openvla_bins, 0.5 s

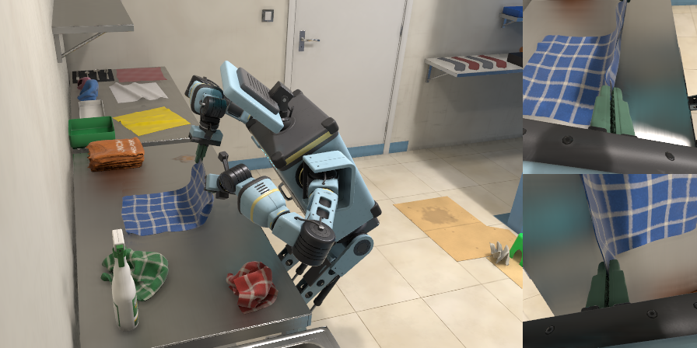R -228 -52 1910, -30 88 37, -90 -13 -42, 2. L -162 51 1727, -43 19 88, 90 14 41, 3. Base. Camera 1887, 3 -89 -46

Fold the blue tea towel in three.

143 139 140 132 133 119 0 143 140 140 131 134 118 11 128 128 128
